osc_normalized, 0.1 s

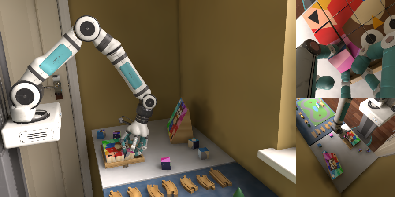R 465 -8 49, -37 0 -93, 93 -1 -37, 37, tips 0 -33 146, 26 -8 108, 13 20 147, -14 19 147, -25 -8 108. Base. Camera 258 -1185 631, 24 93 -27, 96 -26 -6

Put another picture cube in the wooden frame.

[0.000, 0.000, 0.000, 0.000, 0.000, 0.000, 0.49, 0.000, -0.004, -0.007, 0.000, 0.000, 0.000, -0.001, -0.008, -0.007, 0.005, -0.009, -0.007, 0.000, 0.000, 0.000, 0.000, 0.000, 0.000]
